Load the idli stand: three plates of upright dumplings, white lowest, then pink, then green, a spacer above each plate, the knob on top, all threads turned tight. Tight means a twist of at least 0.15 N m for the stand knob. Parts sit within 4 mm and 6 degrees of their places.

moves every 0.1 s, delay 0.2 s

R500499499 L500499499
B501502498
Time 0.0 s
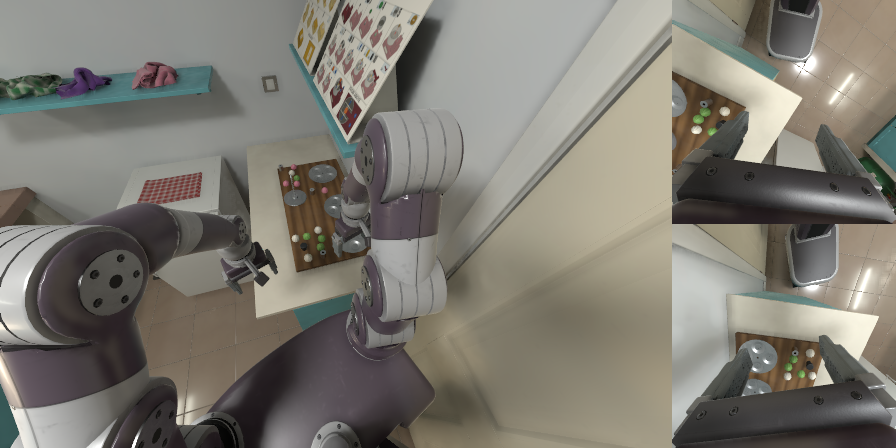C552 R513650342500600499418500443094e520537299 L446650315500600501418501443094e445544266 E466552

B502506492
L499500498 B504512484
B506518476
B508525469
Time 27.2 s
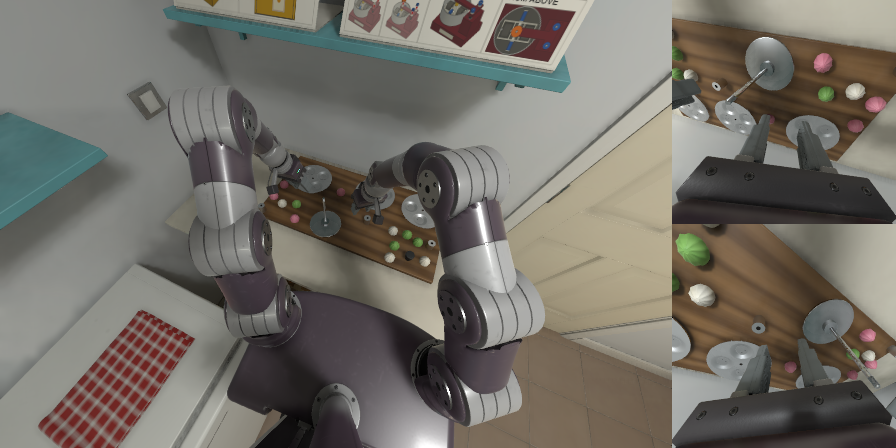C558 R520659363486596524404493472039e541556299 L475645378534592519414523545040e461545315 E518557

R488487498503519504500
R488487497504518505500
R488486497505518505500
R488486497505518504500
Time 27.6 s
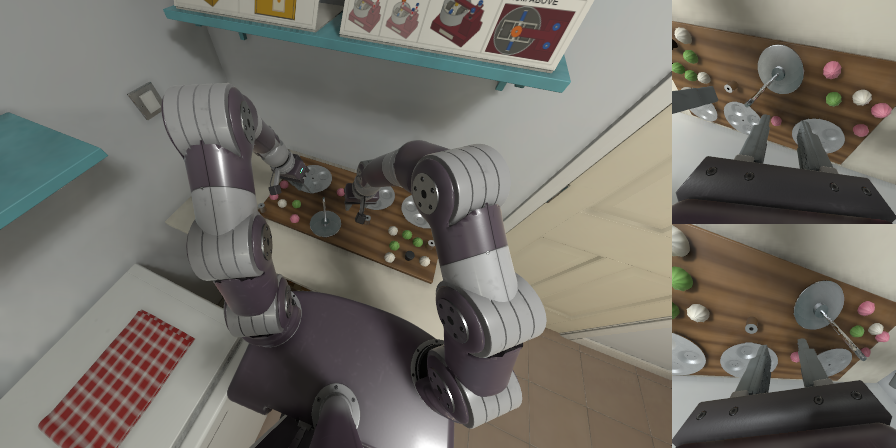C558 R515654363490595530401489499039e538553294 L477643376535592517414524544040e461545314 E518557

R488485497505518504500
R489486497505518504500
R490486497505518504500
R490488497504517504500
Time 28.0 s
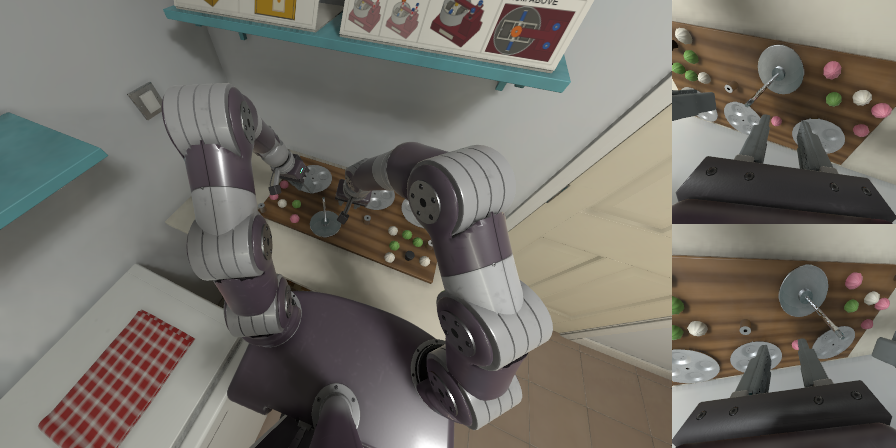C558 R510648362493592540404483523039e535550289 L477643376535592517414524545040e461545314 E518557

R492490498503514503500
R495492498503510502500
R498495498
R500498499501502501500
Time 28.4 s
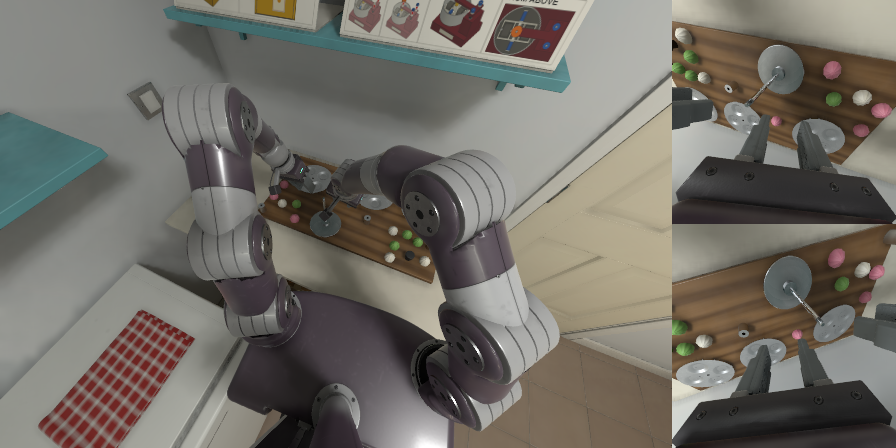C558 R506643362499589545412477542039e533549286 L477643376535592517414524545040e461545314 E518557

hold
hold
hold
hold
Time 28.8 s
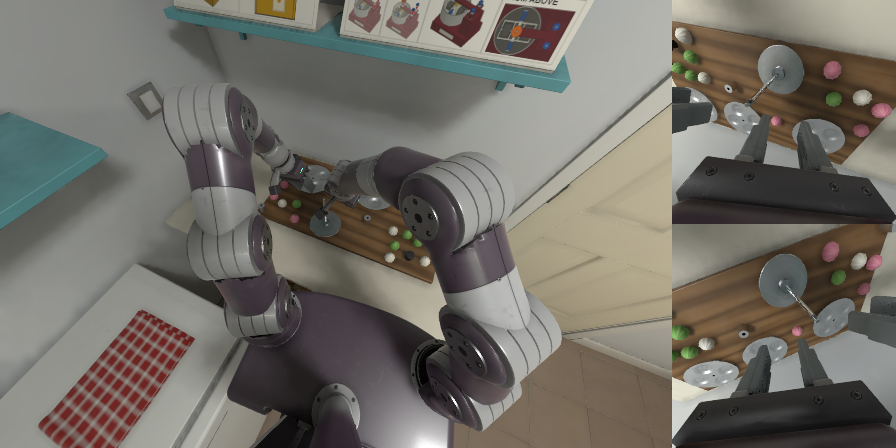C558 R506643362499588547414476545039e533549286 L477643376535592517414524545040e461545314 E518557

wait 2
R509504503497498500500 L509505504500498500500
R518510509494496499500 L518511510500496500500
R528517517490495499500 L528518517500495500500
R534521522488494499500 L534523521500493500500
R538523524487494499500 L538526523500492500500
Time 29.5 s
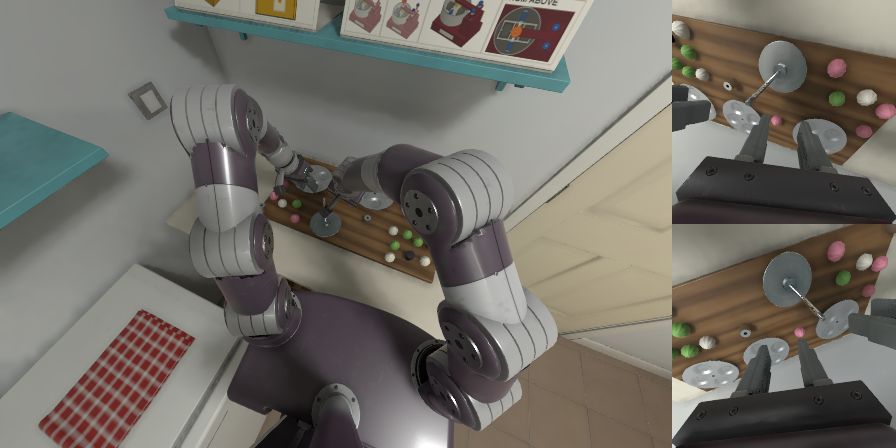C558 R510646365499591541412479543039e535552292 L482646379534592518412525541040e464548319 E518557

R539523524489493499500 L539526523501492500500
R539523524492493499500 L539526523501492500500
R539522525496493499500 L539526523501491500500
R538521527500493500500 L540526524501491500500
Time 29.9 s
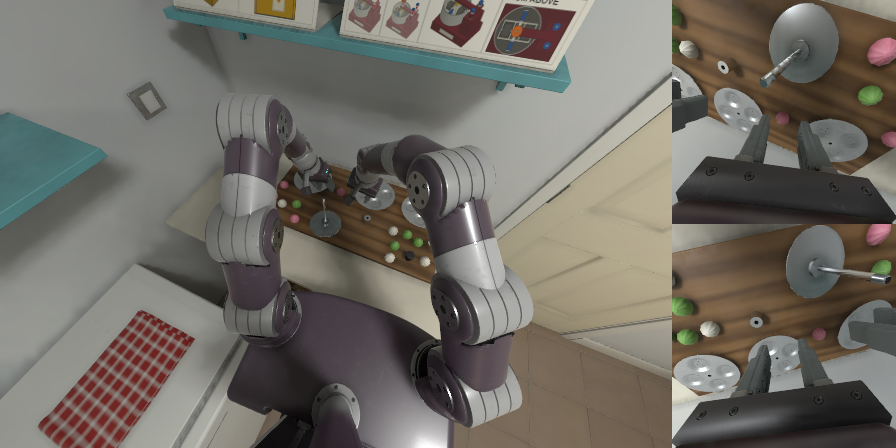C558 R525656375496597524408487538039e542563305 L497658389532592521408524531040e473557328 E518557

R539521528504493501500 L540526524501492500500
R539522529508493502500 L538525523501492500500
R538521530512493503500 L535523521501493500500
R536519529514493503500 L528518517501494499500
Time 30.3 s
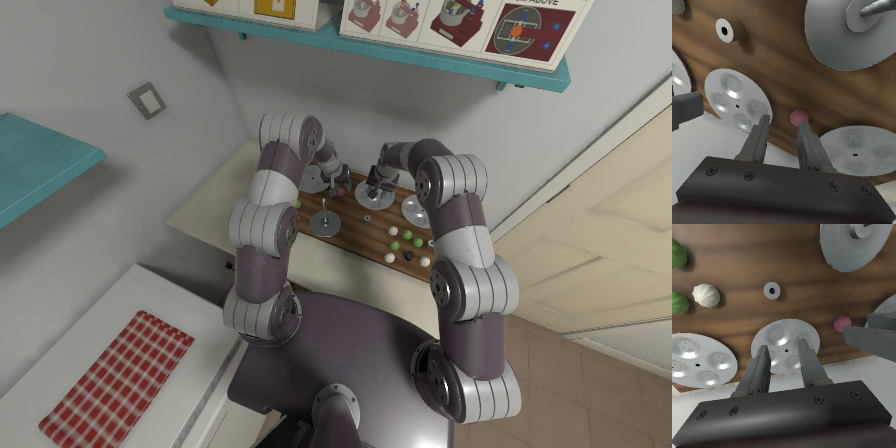C558 R541666386493597524405486528039e551574314 L513669399529593524405524520040e484570337 E518557

R534518527513493502500 L520512512501496499500
R527514521511495502500 L511506506
R519509515508497501500 L504501501501499500500
R510503507505498500500
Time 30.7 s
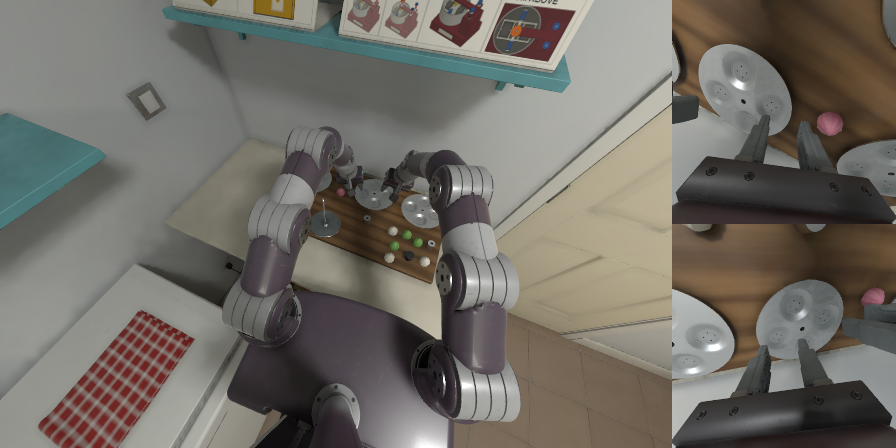C558 R555674399485591538404478516039e561584318 L523676406527593527404524513040e489579340 E518557

R502501501
R500499499501500500500
hold
hold
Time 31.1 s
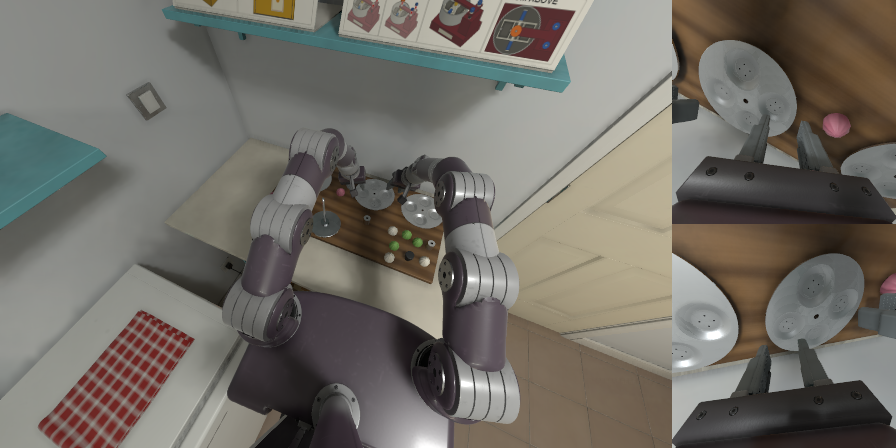C558 R559676402483589543404476512039e563586319 L524677406527592527404524512040e489579340 E518557

hold
hold
R499498499
L499498499
R499499498
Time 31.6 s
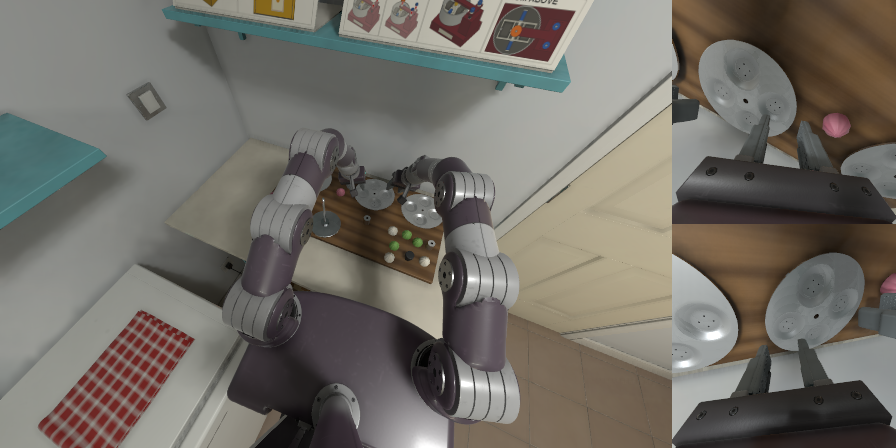C558 R559676402483589543404476512039e563586319 L524677406527592527404524512040e489579340 E518557

R499499498 L499499499
hold
hold
R501506500 L502506502
R501514502 L505513504
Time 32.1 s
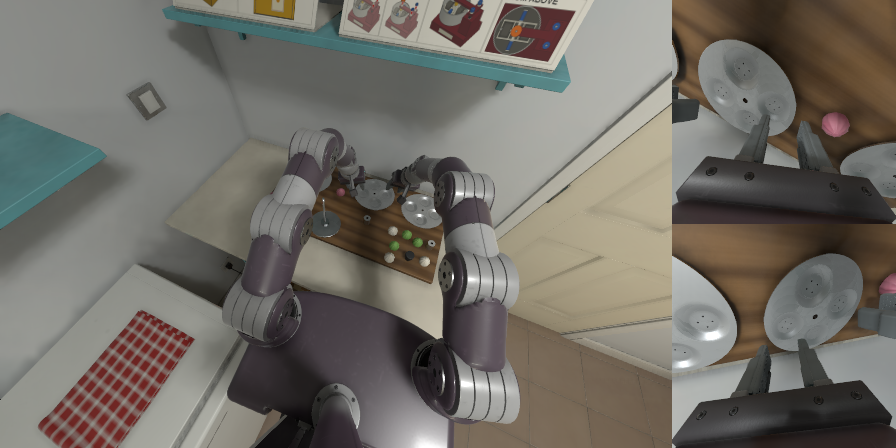C558 R559676402483589543404476512039e562586318 L524677406527592527404524512040e489579340 E518557

R501518502 L504517503
R501517501 L502516501
R501515499 L500510499
R500512499
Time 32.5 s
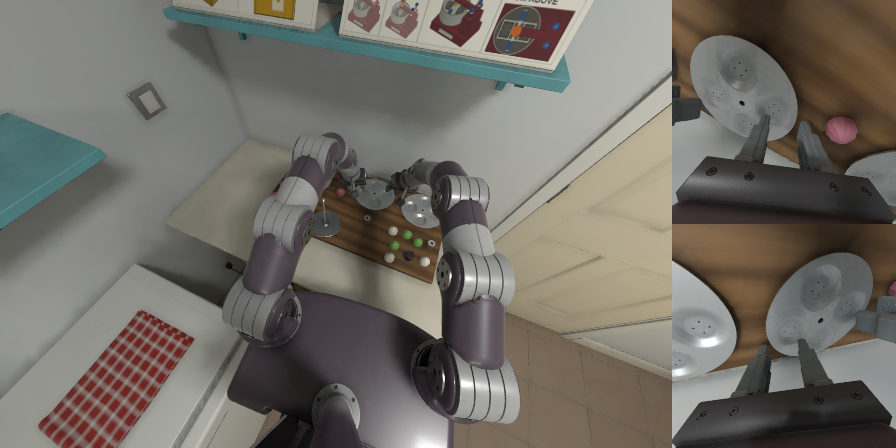C558 R559682403483589543404476512039e563592320 L525682407527592527404524512040e490585342 E518557

R500508498
hold
hold
hold
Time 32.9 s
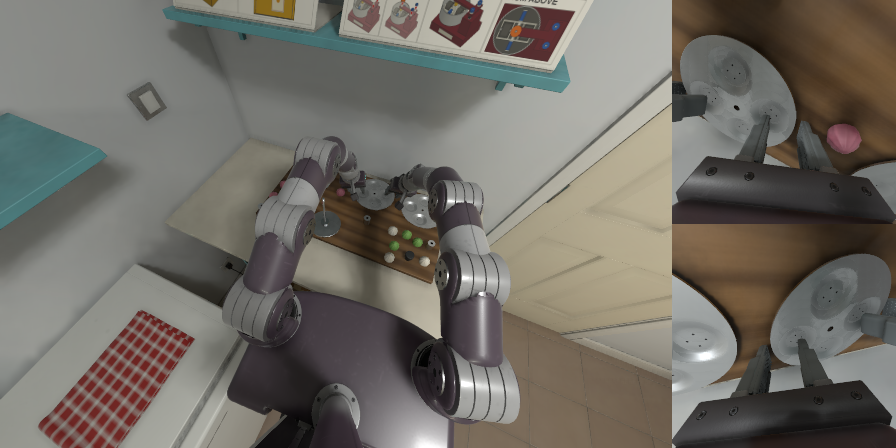C558 R559686403484589543404476512039e563595321 L525684408527592528404524512040e491586343 E518557

hold
R498501499 L502500499
R496501499 L504500499
R495500500 L506500499
R494500500 L507499499
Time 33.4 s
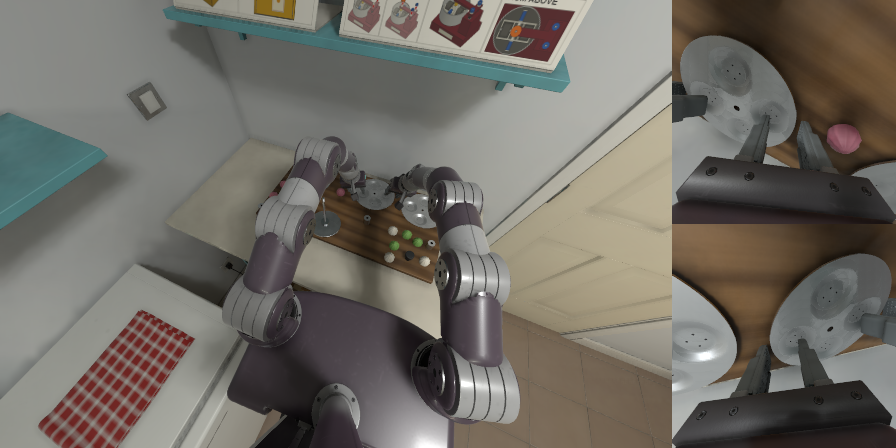C558 R559686403484589543404476513040e563595321 L526684408526592527404524512040e491586343 E518557

R494500500 L506499499
R495499500 L504499499
hold
R495497499 L504497499
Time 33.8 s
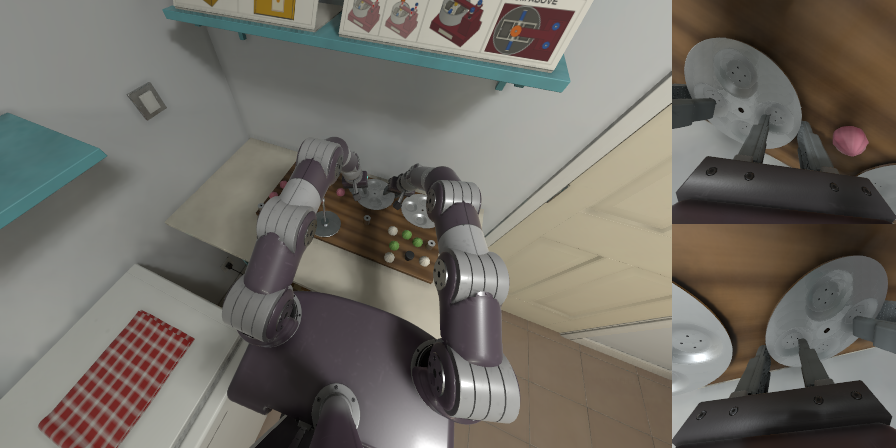C558 R558686403484589543404477513041e562595321 L527684407526593527404523512041e492586342 E518557

R495488499 L504488500
R495477498500500501500 L503476500501501498500
R493467496501501501500 L501466498501502498500
R489464492500502502500 L498464496500502499500
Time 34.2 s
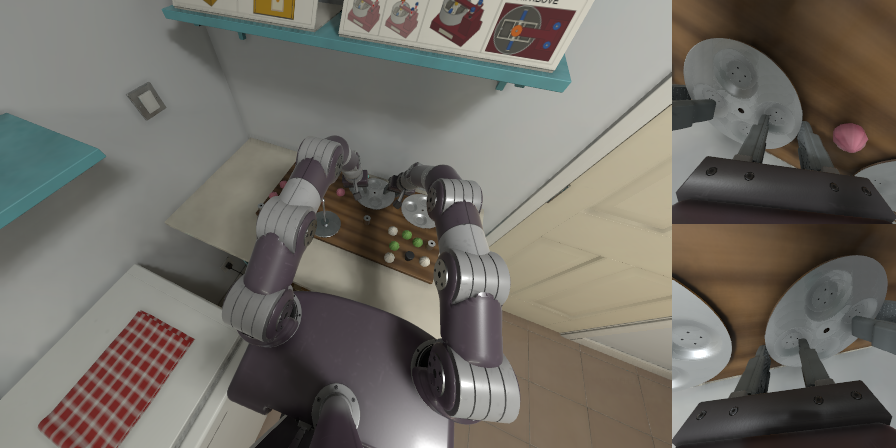C558 R558682403485589543404477513041e561591320 L527680407526593527404523513042e491583341 E518557

R483462488500503502500 L492462493500504499500
R478462484500504501500 L487462490500505498500
R473463480500505501500 L482464487500506498500
R470464477500506502500 L479465485500507499500
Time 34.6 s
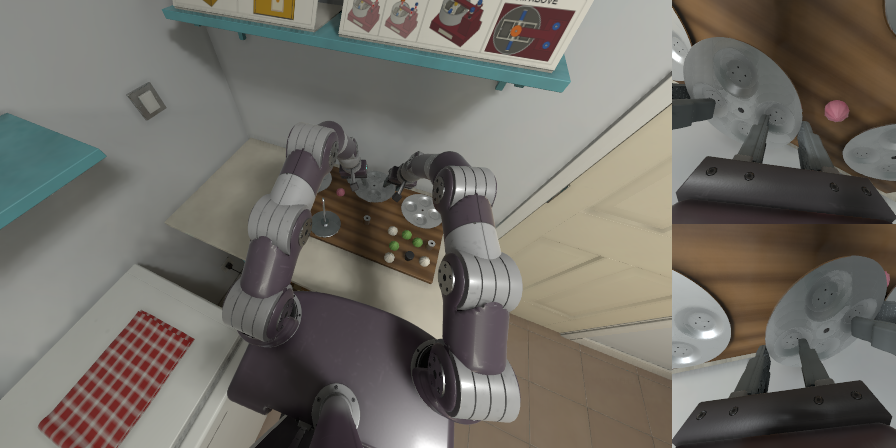C558 R553667399487589544404477518041e558577315 L523666405527593526404523518042e487571337 E518557

R469466476500506502500 L479467484499507499500
R469465477500506502500 L479467484499507499500
R469465477500506501500 L479467484499507498500
R469466477500506501500 L479467483500507498500
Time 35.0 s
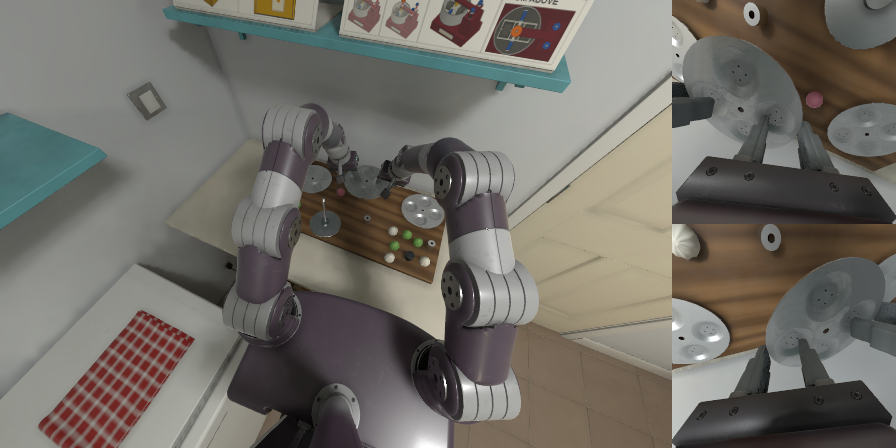C558 R543654390491589545407477527041e551562306 L513652399530593524406523527042e480560330 E518557

R467468476500506502500 L478469482500507499500
R466471475500506502500 L476473480499507499500
R463481474500505502500 L473484477499506499500
R461492473501504502500 L470494475499505499500
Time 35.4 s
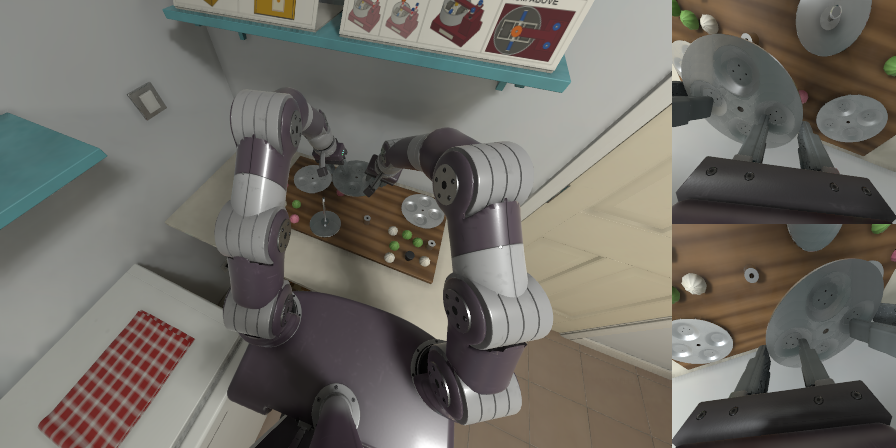C558 R531641380496589546410477536041e545552295 L502640393532592521410523536041e473551323 E518557

R459500472501504502500 L468501474499504499500
R459502472501503502500 L468504473499504499500
R462503475501502502500 L471505475499504499500
R467504478501502502500e491501494 L476505478499503499500e487494495
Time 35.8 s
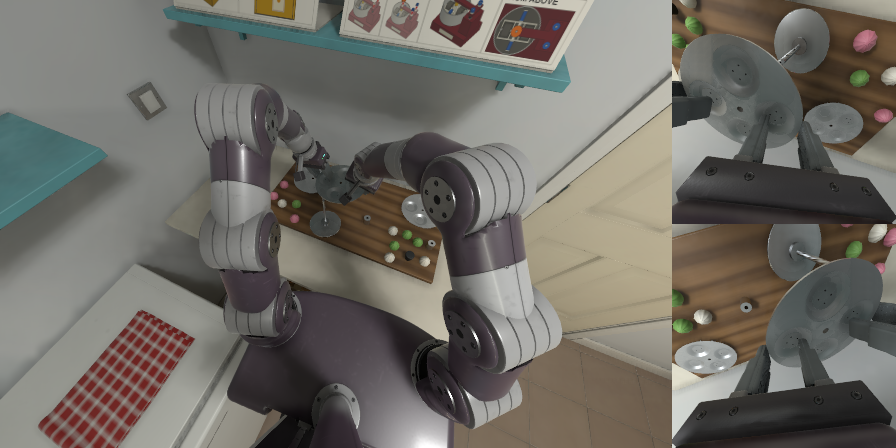C558 R516640369499589546412477542041e538549288 L488640383533592519412523541042e466546317 E518557

R474504483501502502500e487500495 L483506482499502499500e494497499
R481504488 L489506486499502499500e493499500
R488503494 L496504491
hold
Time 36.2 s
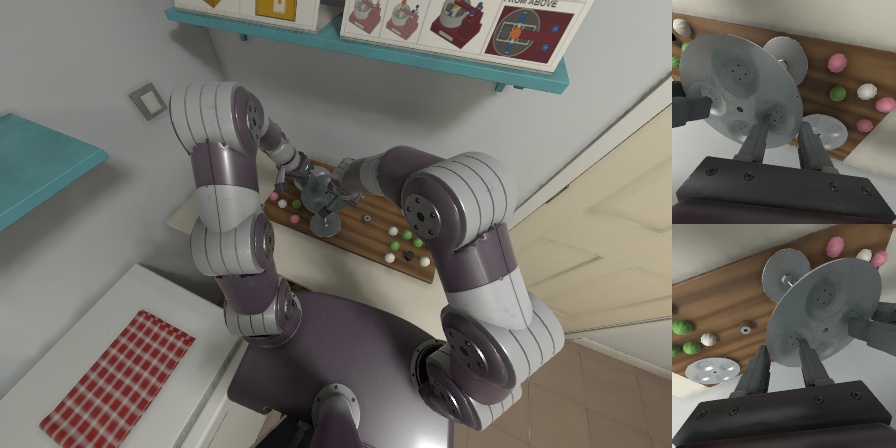C558 R507644361501589546414478545041e533549286 L479644377534592518414523545042e462545315 E518557

R496497500
hold
hold
hold
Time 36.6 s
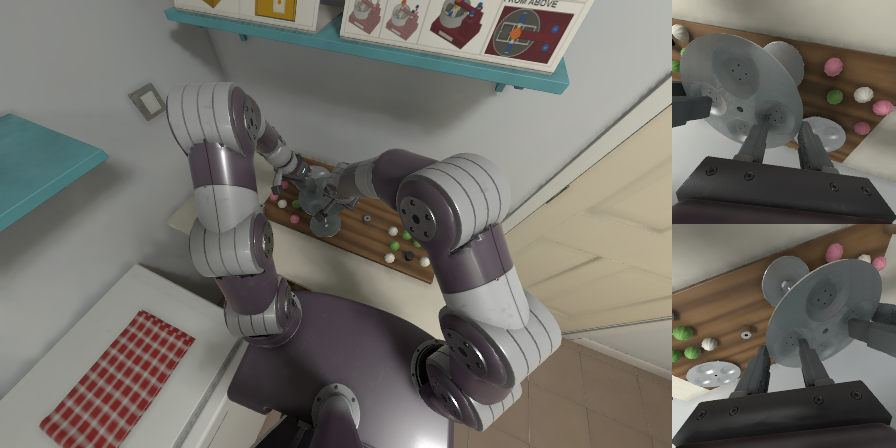C558 R506644360501589546414477545041e532550286 L478644377534592518414523545042e462545315 E518557

hold
R497497501501500503500 L503498497499500500500
R497498501501500504500 L503497497499500502500
R497498501502499505500 L503496497500500502500
R496498501502499505500 L503496497500500501500
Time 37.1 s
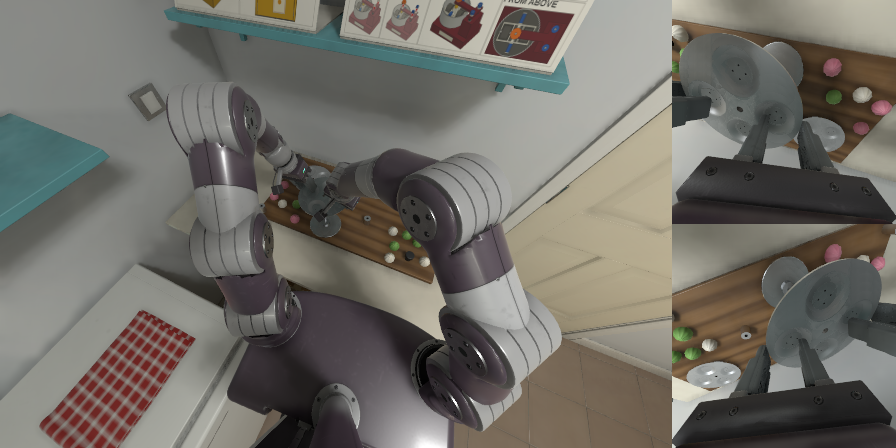C558 R506644360500589545414476546041e532550286 L478644377532593518413521545042e462545315 E518557

hold
L503499497499500500500
R497496501
hold
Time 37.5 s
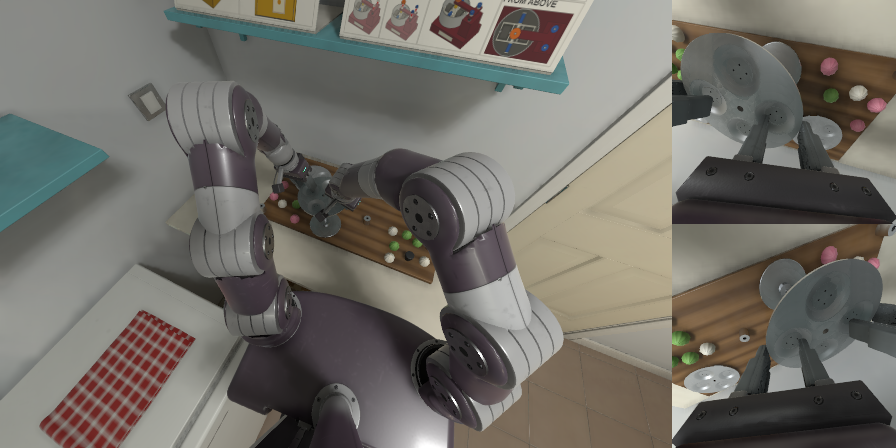C558 R505645360497589546415474546041e533549286 L478643377530594518413519545042e463544314 E518557

hold
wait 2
R497498501 L504500497
R498499502 L504501497
R498499502 L504501497
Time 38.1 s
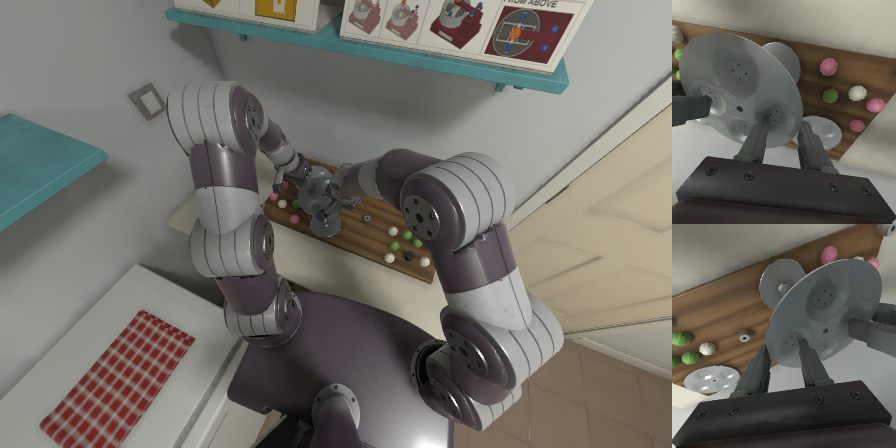C558 R505645360497589546415474546041e533549286 L478643377529594518412519544042e463544314 E518557

hold
hold
hold
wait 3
R497499500 L504502496
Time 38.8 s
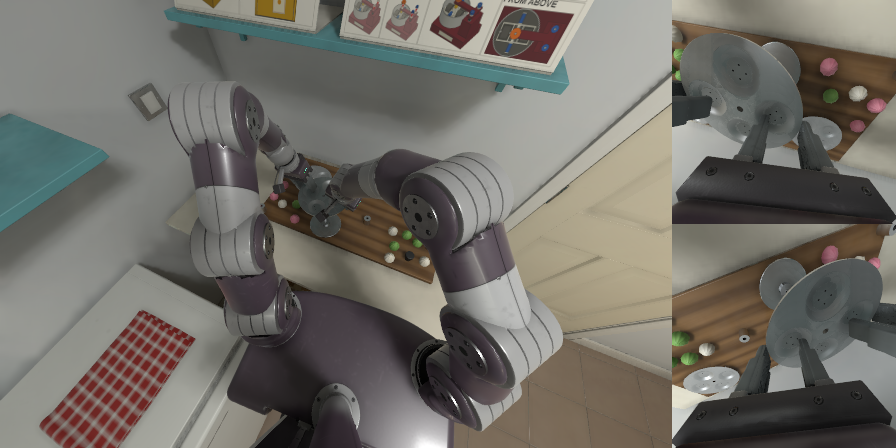C558 R506645361497589546415474546041e533550286 L478644377529594518412519544042e463544314 E518557

R497501500 L503504496
R496503500 L503505496
R496503501 L503504497
R497501501 L504503497
hold
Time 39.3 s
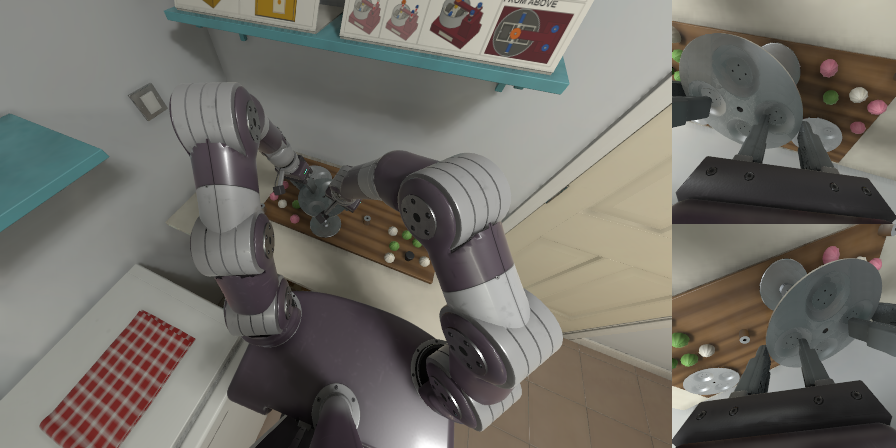C558 R505647360497589546415474546041e532551287 L478646377529594518412519544042e463545315 E518557

hold
hold
hold
R497507501 L503509497
R497518502 L503519496
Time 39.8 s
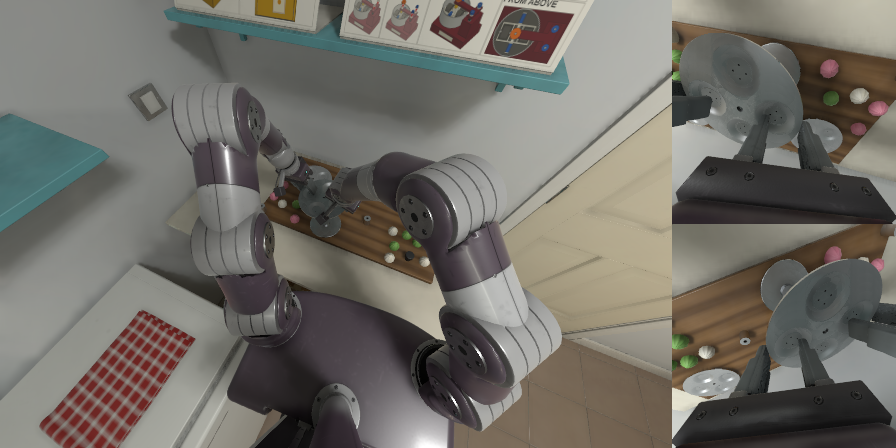C558 R505648360497589546415474545041e532551287 L478646377529594518412519544042e463545316 E518557

R497525502501498502500 L503527496
R497527503502497502500 L503530496499499499500
R497529502 L504532496499498499500
R497529502502498502500 L504532495500498499500
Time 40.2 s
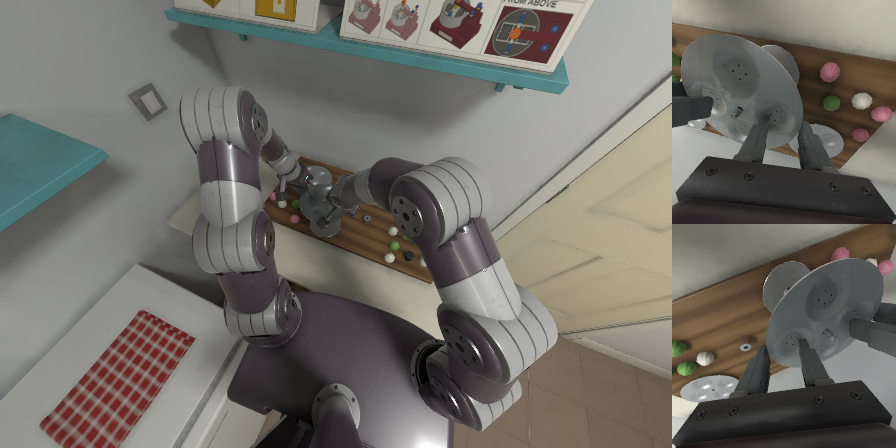C558 R506657361496589546415474545041e531557291 L478655377529594518412519544042e463550321 E518557

R497529502501498502500 L503531495
R496528502501497502500 L503531495500499499500e499520517
R496526502 L503529495499498499500e499519517
R496524502502498502500 L503527495e499518516
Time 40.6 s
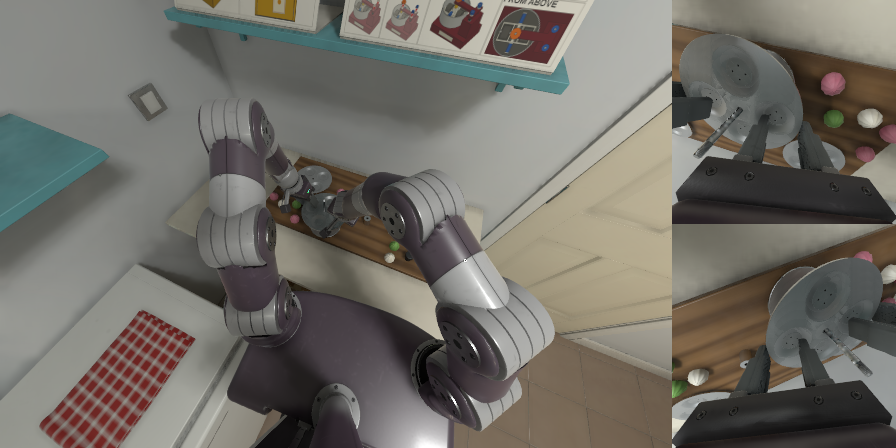C558 R506670361495589545414474543041e529566295 L478668377529594519411519542042e462558328 E518557

R496518502e500515501 L504521495e499516511
R496511502 L504514496
R496504501 L504507496
R496499501
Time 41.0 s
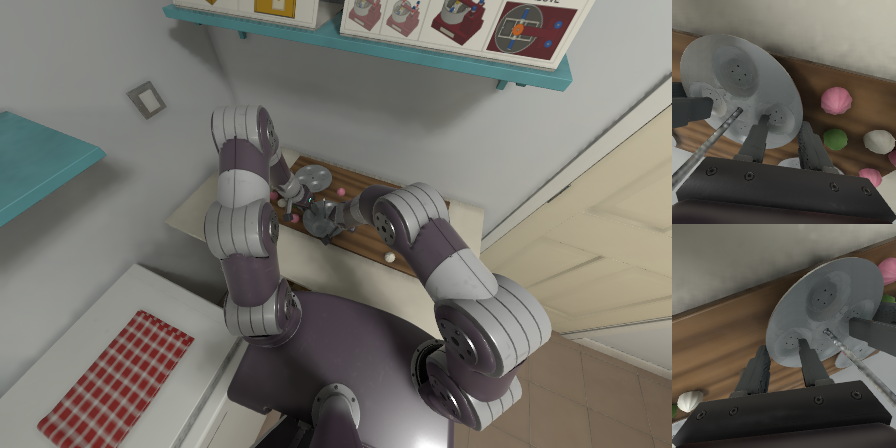C558 R506679361495589546413473542041e529572296 L477677376528594519411518541042e462562332 E518557

L504499497500500498500
hold
hold
R500495500 L501498498
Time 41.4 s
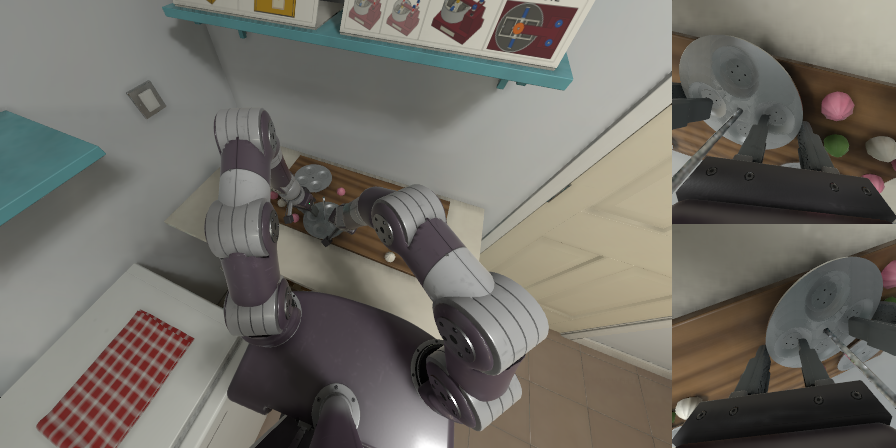C558 R506680361495589546413473542041e529573296 L477678376529594520411519541042e462563332 E518557

R503494499 L497497500
R505493497501499501500 L495495501
R506493496 L494493502
R504495497
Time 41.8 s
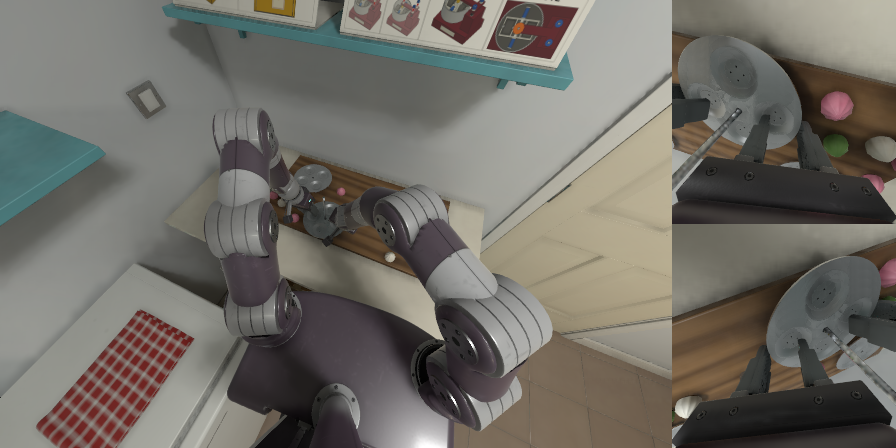C558 R507679361493588547413472541039e530572295 L476678376529594519411520541040e461563332 E518557

L499497500
R501499499
hold
L501499498
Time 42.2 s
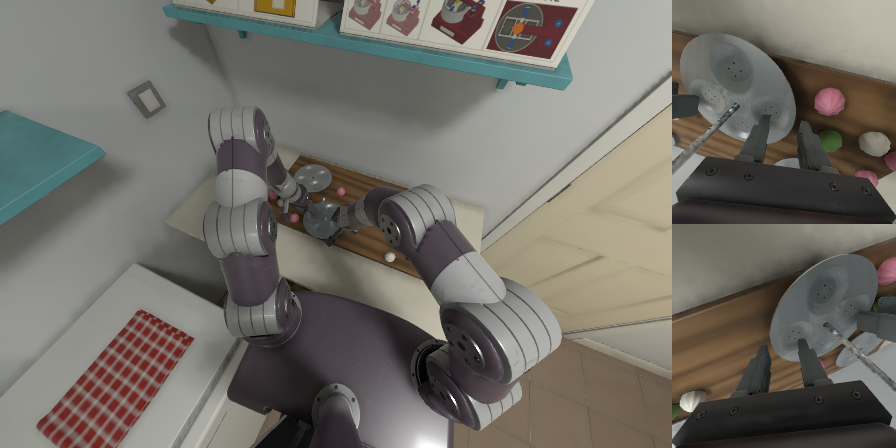C558 R508677360493588547413472540039e531571295 L475676377530594519411520541040e460562332 E518557

hold
hold
hold
hold
hold
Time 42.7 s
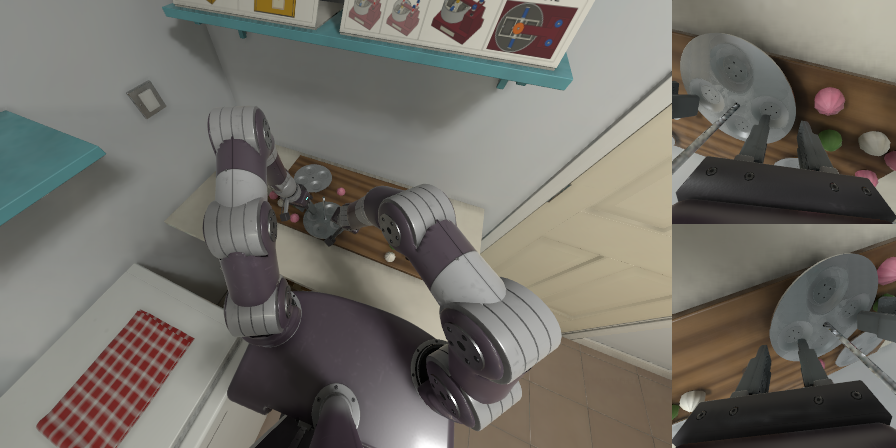C558 R508677360493588547413472540039e531571294 L475676377530594519411520541040e460562332 E518557

R502499499 L502499500
hold
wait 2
R501488498499500500500 L500492498
R501478498498500500500 L500486498
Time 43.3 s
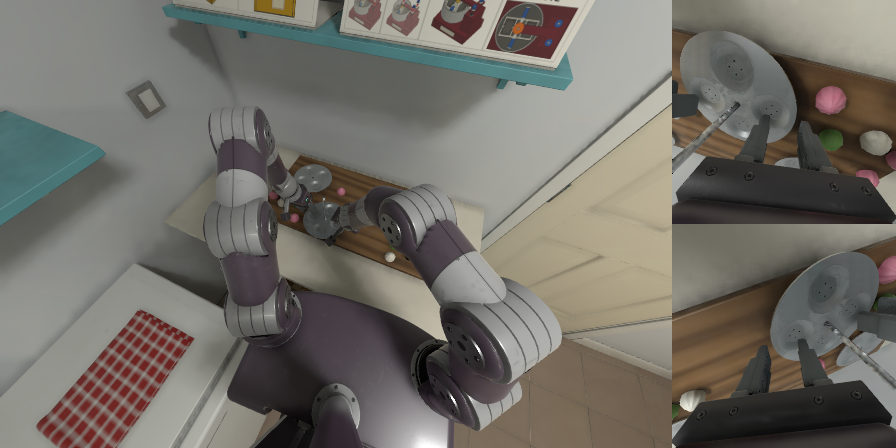C558 R508677360493588547413472540039e531571295 L475676377530594519411520541040e460562332 E518557

R501480498496500499500 L501484499
R501489497494500499500 L501486499
R502494498492500499500 L500491499
R501495497491500499500e497490513 Le500498498
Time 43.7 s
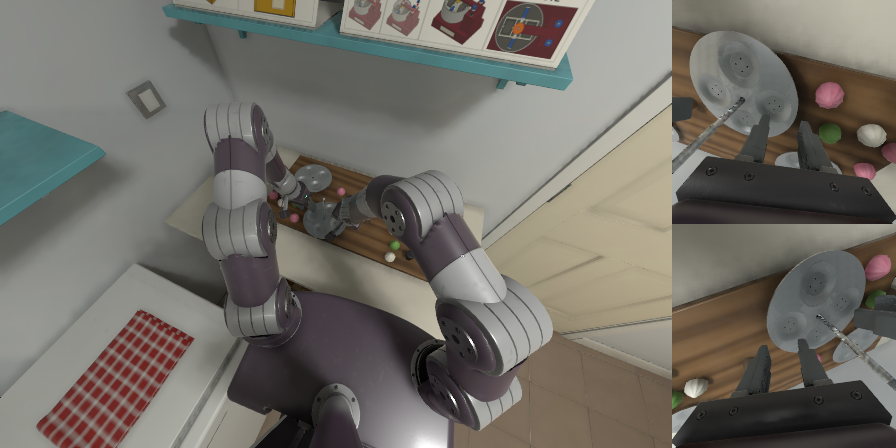C558 R508671360494590543413474541039e530562298 L475671377530593519411520541040e460558330 E518557

R501495497492500498500 L501499499
R500494497492500499500
R501495497492500499500
R500495496492500499500
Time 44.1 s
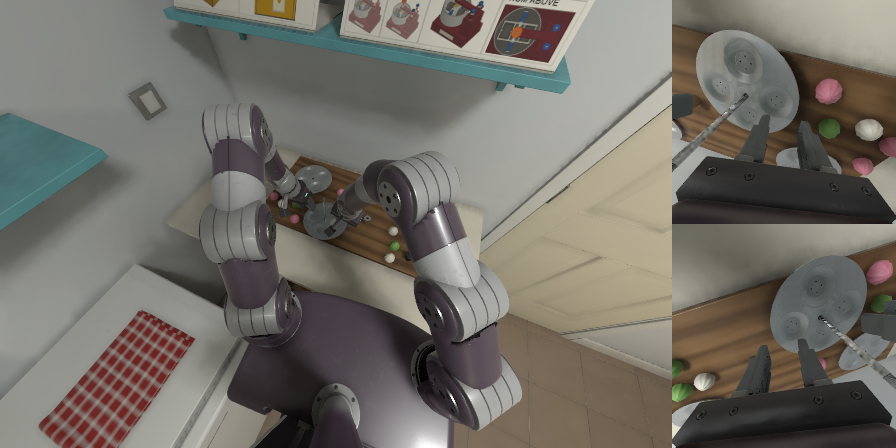C558 R509671359496595532412482544039e529561301 L475672377530594519411520541040e461559329 E518557

R500495497492500499500
R500495497491500499500
R501494497491500499500
R501494496492500499500
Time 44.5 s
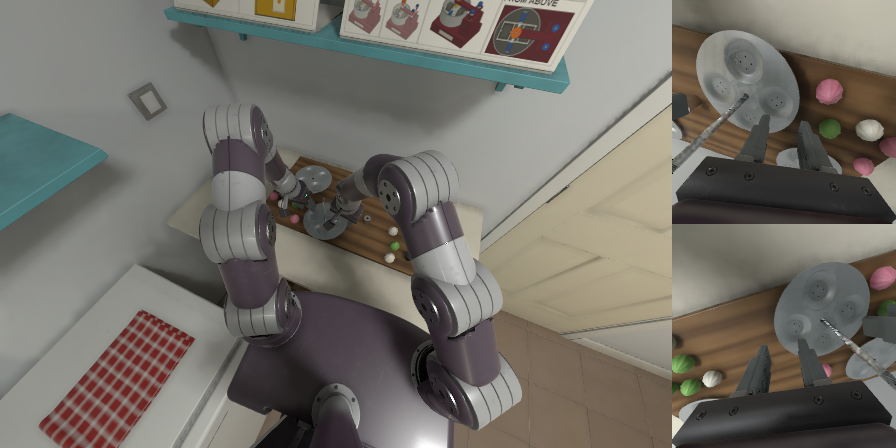C558 R509669358498598520412488546039e530562302 L475672377530594519411520541040e461559329 E518557

R501495496492500499500
R501495497492500499500
R501496497494500499500
R502497499496499499511
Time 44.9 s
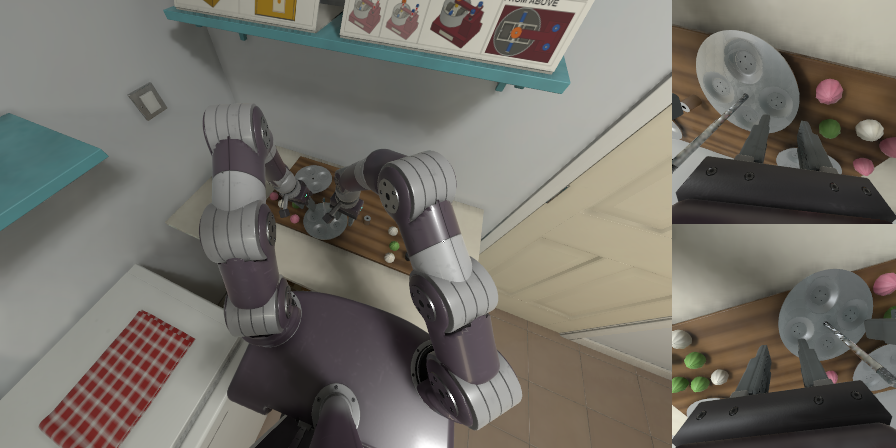C558 R509667357499600507412496547039e530564304 L475672377530594519411520541040e460559329 E518557

R507497505500497500500
R513497512503494500500
R520496520506489500500
R526496525508486500500
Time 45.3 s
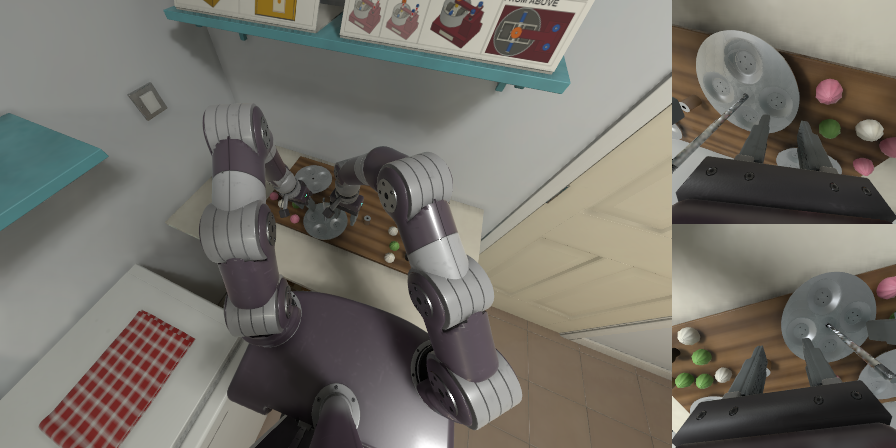C558 R511666359500600504411498545050e532565306 L476672377530594519411520541040e461559329 E518557

R528496524509485500500
R529498520509484500500
R528500512509484500500
R528502506510484499500
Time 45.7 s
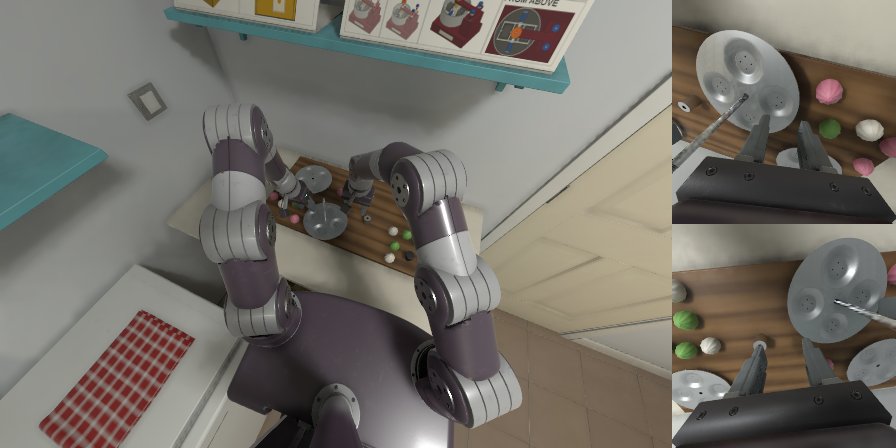C558 R521665369497599514403494525050e538564307 L475672377530594519411520541040e460559329 E518557

R527505498510485499500
R526509493509484500500
R525510489509484501500
R525509487509484500500
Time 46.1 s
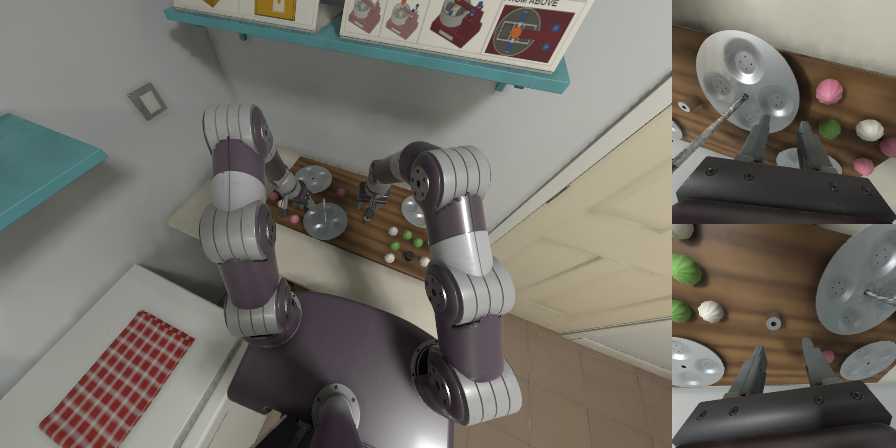C558 R532667371493596526400492501050e545562306 L475672377530594519411520541040e460559329 E518557

R524508487508485499500
R522508488507487499500
R523509488508486500500e519508491 Le500501502
R524510487509485500500
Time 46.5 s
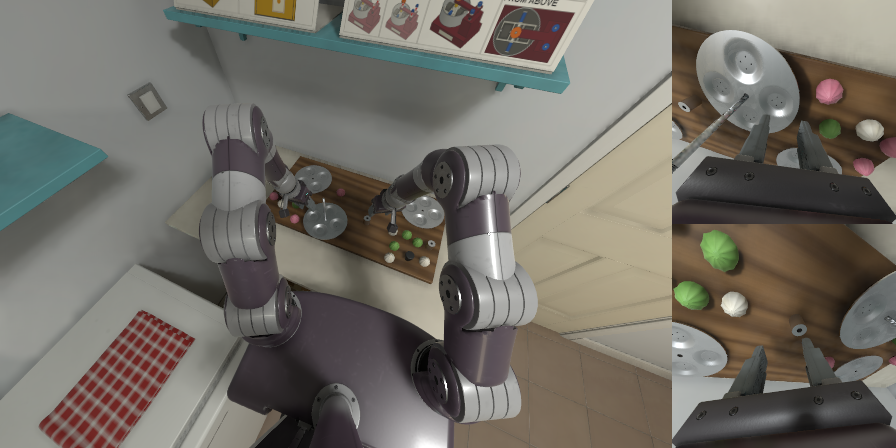C558 R542671366486593535403493479050e553561304 L475672377530594519411520541040e460559329 E518557

R525510486509484499500
R524509485508484499500
R521509486507486500500
R516508489506490500500
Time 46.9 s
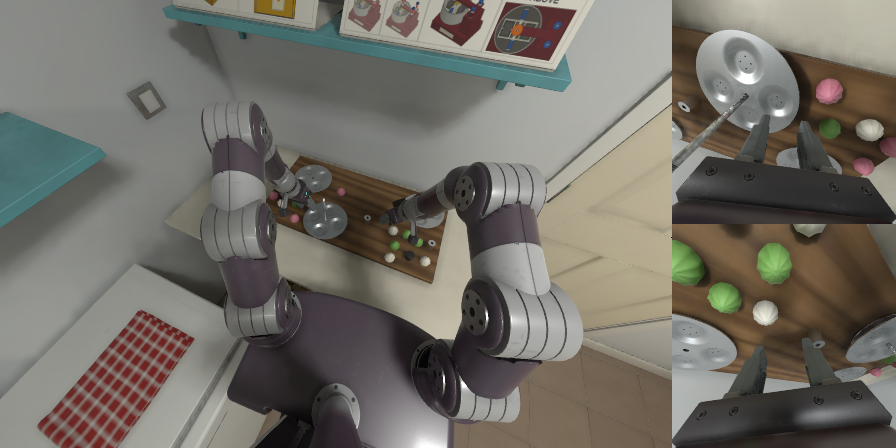C558 R552674361478588542409497458050e562566297 L475671377530594519411520541040e460558329 E518557

R510505493504494500500
R504502496
hold
hold
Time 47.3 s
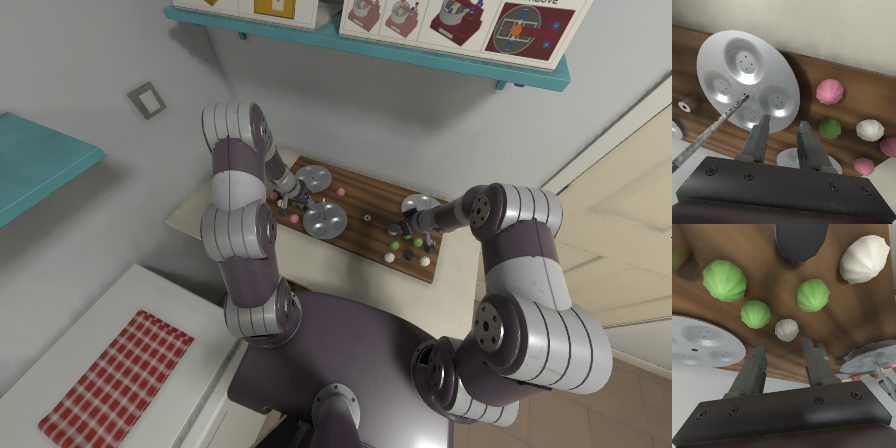C558 R557677358472585545415500447050e566570295 L475671377530594519411520541040e460558329 E518557

hold
hold
R495507500500499500489
R490515502
R490519504
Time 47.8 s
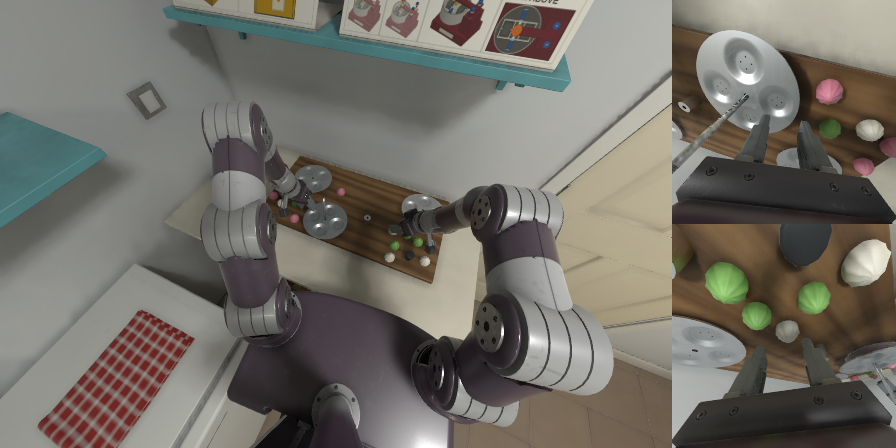C558 R557677358472585545415500447050e566570295 L475671377530594519411520541040e460558329 E518557

R494517504
R497511502
hold
hold
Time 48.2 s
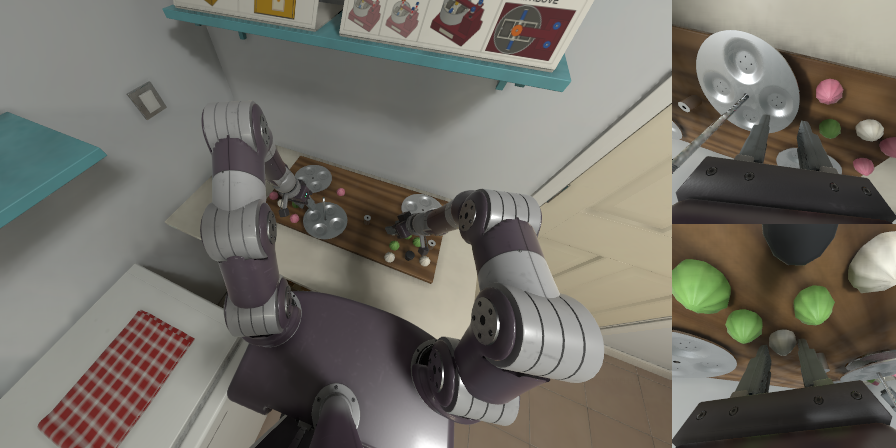C558 R554685360471585544416500446039e564577298 L475671377530594519411520541040e460558329 E518557

hold
hold
hold
R501499499500500500497
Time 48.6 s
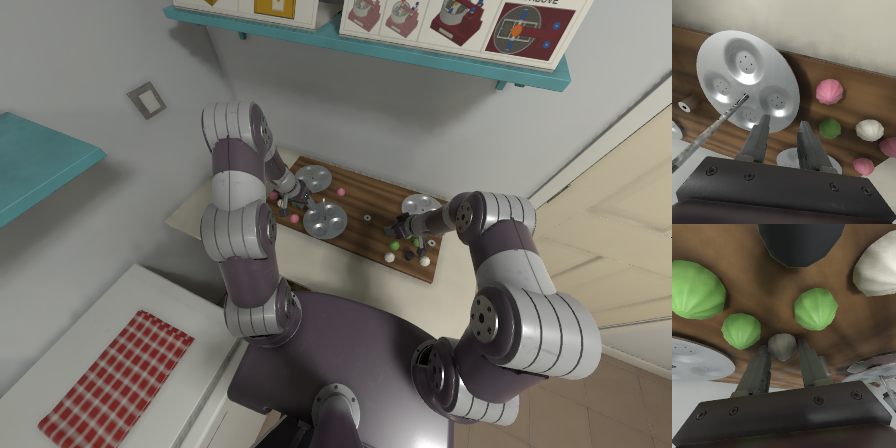C558 R554686360471585545416500446039e564577298 L475671377530594519411520541040e460558329 E518557

hold
R500499499500500500497
hold
hold
hold
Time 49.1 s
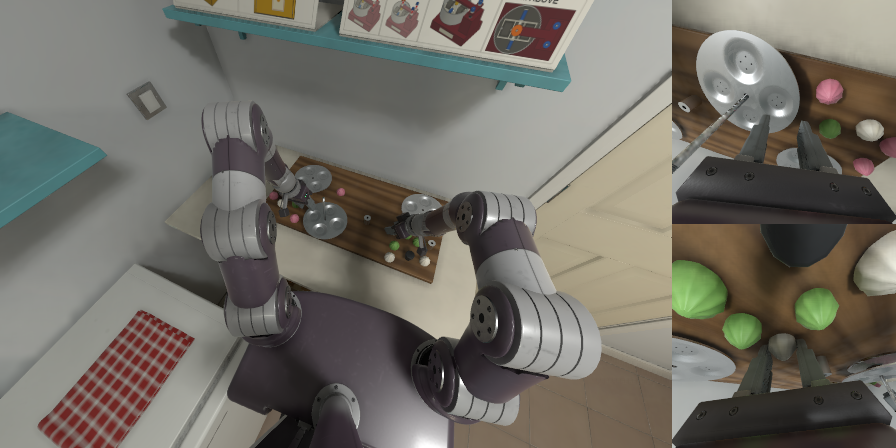C558 R554685360471585545416500446035e564577298 L475671377530594519411520541040e460558329 E518557

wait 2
R500499498500500500497
R500499498500500500496
R500499499500500500509
R501499499500500500497
